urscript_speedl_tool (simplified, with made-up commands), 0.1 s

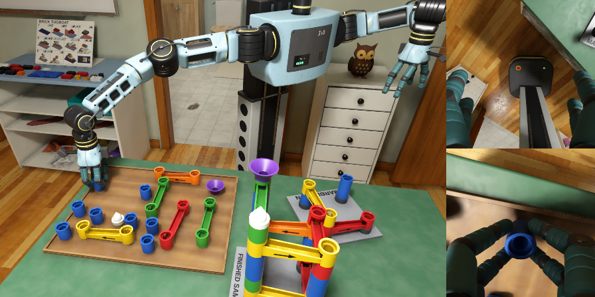R -392 619 745, 0 100 0, -8 0 100, 15, tips 18 -16 131, 19 16 131, -19 16 131, -19 -16 131. L 560 356 885, 0 100 0, -84 0 -54, 112, tips 19 66 131, 19 -66 131, -19 -66 131, -19 66 131. Base. Camera 661, 0 55 83, 100 -1 0

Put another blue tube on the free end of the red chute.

right: speedl(in_tool([0.000, 0.000, 0.000, 0.00, 0.00, 0.00]), a=5)
right: rq_move(228)
right: set_thumb([0.000, 0.032, -0.001])
right: set_index([0.000, -0.050, 0.000])
right: set_middle([0.000, 0.000, 0.000])
right: set_ring([0.000, 0.050, 0.000])
left: speedl(in_tool([0.000, 0.000, 0.000, 0.00, 0.00, 0.00]), a=5)
left: rq_move(0)
left: set_thumb([0.000, 0.000, 0.000])
left: set_index([0.000, 0.000, 0.000])
left: set_middle([0.000, 0.000, 0.000])
left: set_ring([0.000, 0.000, 0.000])
set_base([0.000, 0.000, 0.00])
